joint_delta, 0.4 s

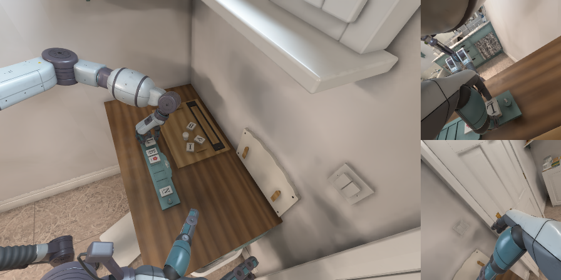R joints 64 53 -18 141 23 -95 131, 679 -275 423, 80 46 -40, 46 -88 -10, 119, tips 21 -14 152, 30 130 154, 6 130 155. L joints 102 51 -88 88 105 -107 -136, 636 329 55, 0 0 -100, 100 8 0, 27, tips 21 -25 153, 22 -90 155, 9 -55 79. Torso joints 431. Base. Camera 590 -336 855, 32 54 -78, 91 -41 9

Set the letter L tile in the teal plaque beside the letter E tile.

Rt500500500 L490497495512487503495485t501486497i502514498m500500500 B500500500
